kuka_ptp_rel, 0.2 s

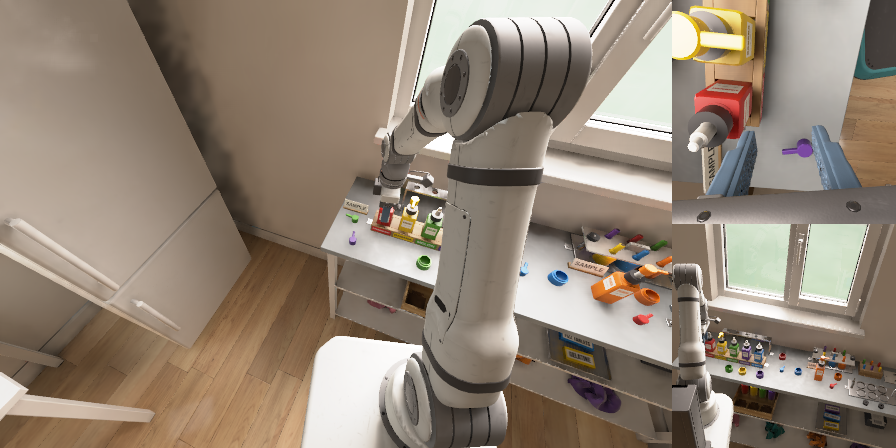R joints -9 27 114 0 40 103, 531 75 150, -1 0 -100, -100 7 1, 45. Torso joints 526. Base. Camera -2 159 750, 61 7 -79, 12 -99 0

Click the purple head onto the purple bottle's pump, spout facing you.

PTP_REL {A1 -4.25, A2 4.20, A3 0.99, A4 0.16, A5 -5.06, A6 23.66}
